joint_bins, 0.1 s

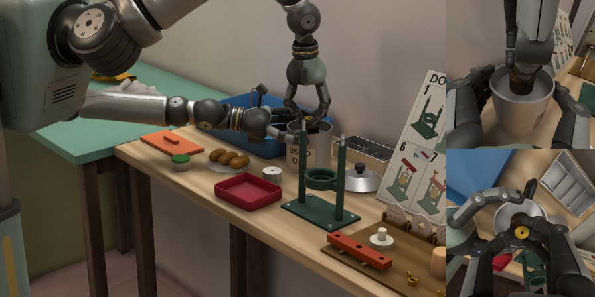R joints -45 140 23 97 -53 25 -158, 554 -406 980, 3 -7 -100, 41 -91 7, 19, tips 0 -17 144, 23 9 144, 0 20 147, -23 9 145. L joints 39 -12 -67 64 -6 -7 120, 554 -396 943, 41 -90 -13, -91 -41 -1, 101, tips 0 62 145, 23 -52 147, 0 -57 146, -23 -56 146. Torso joints 732. Base. Camera -899 -1193 1584, 75 54 -38, 57 -82 -2

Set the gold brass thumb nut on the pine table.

129 128 128 129 128 128 126 8 128 128 128 128 128 128 128 128 128 128 128 128 128 128 128 128 128 128 128 175 128 128 128 128 129 128 128 128 128 128 128 128 128 128 128 128
